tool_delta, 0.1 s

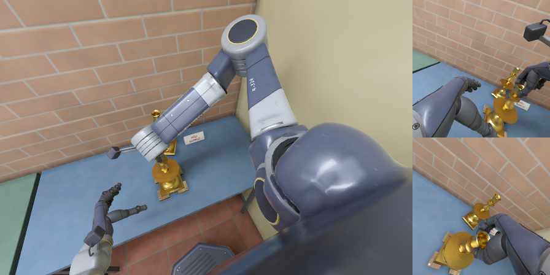R -176 510 337, 0 100 0, -29 0 96, 29, tips 14 25 125, 24 68 125, 6 70 126, -10 40 66, -21 39 59. L -244 521 182, 43 55 72, 84 6 -54, 96, tips 15 12 123, 21 -106 124, 4 -106 125, -13 -107 122, -28 -104 102. Base. Camera 762, 0 77 64, 100 0 0

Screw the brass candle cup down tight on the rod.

R500501500500500520483t503526491i498490497m500488495r500500497l501500498 L500500500500500500500 B500500500
